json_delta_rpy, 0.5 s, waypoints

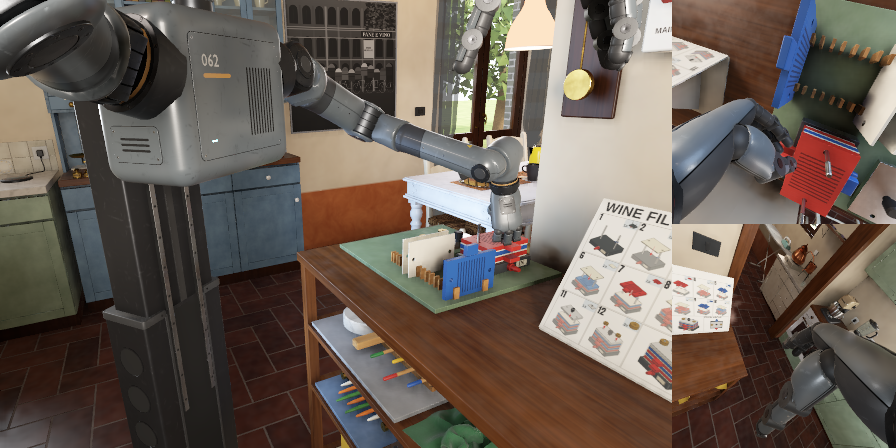R 554 -145 521, 0 0 -100, 100 0 0, 96, tips 17 -13 122, 29 106 123, 6 107 125, -18 107 121. L 484 536 140, -13 76 -64, -34 57 75, 13, tips 17 -32 123, 25 -62 125, 6 -61 124, -14 -62 121. Base. Camera 569 -582 499, -42 86 -30, 90 43 -3

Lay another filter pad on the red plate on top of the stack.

{"right": {"position": {"x": -0.1, "y": -0.2, "z": 0.2}, "rotation": {"roll": 0.0, "pitch": -0.1, "yaw": 0.0}}, "left": {"position": {"x": -102.9, "y": 0.2, "z": 2.1}, "rotation": {"roll": -34.3, "pitch": -13.0, "yaw": 13.2}, "grip": 0.13, "thumb": {"thumb_x": -0.2, "thumb_y": -0.2, "thumb_z": 0.1}, "index": {"index_x": 0.3, "index_y": 0.1, "index_z": -0.8}, "middle": {"middle_x": 0.0, "middle_y": 0.3, "middle_z": -0.3}, "ring": {"ring_x": 0.4, "ring_y": -0.4, "ring_z": 0.0}}}
